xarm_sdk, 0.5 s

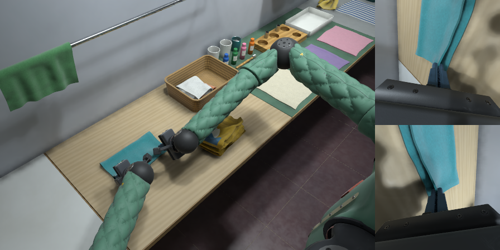R 801 77 35, 67 -3 -74, 74 0 67, 3. L 802 289 34, 67 0 -74, -74 0 -67, 2. Base. Camera 144 620 1027, 48 -51 -71, -71 -70 2
right.set_servo_cartesian([801.5, 77.1, 35.3, 137.6, 1.5, 88.7])
right.set_gripper_position(21)
left.set_servo_cartesian([802.2, 289.0, 34.0, -137.7, -0.1, -90.0])
left.set_gripper_position(19)
base.move(0.0, 0.0, 0.0)

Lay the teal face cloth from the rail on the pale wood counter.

right.set_servo_cartesian([796.7, 76.7, 28.6, 136.9, 1.8, 88.6])
right.set_gripper_position(0)
left.set_servo_cartesian([797.2, 288.7, 28.0, -137.0, 0.0, -90.0])
left.set_gripper_position(0)
base.move(0.1, 0.0, 0.0)
